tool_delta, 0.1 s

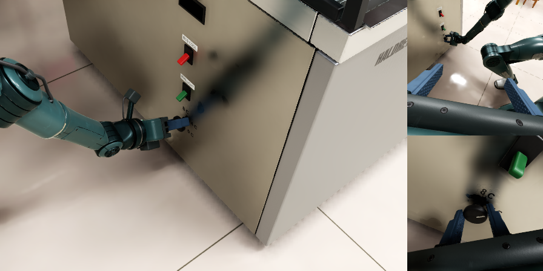R -6 841 735, 72 37 59, 66 -63 -41, 40. L -647 445 801, 75 50 -43, -52 5 -85, 110. Camera 1036, 5 77 64, 100 -7 0

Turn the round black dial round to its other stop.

R500499499498501549495 L500500500
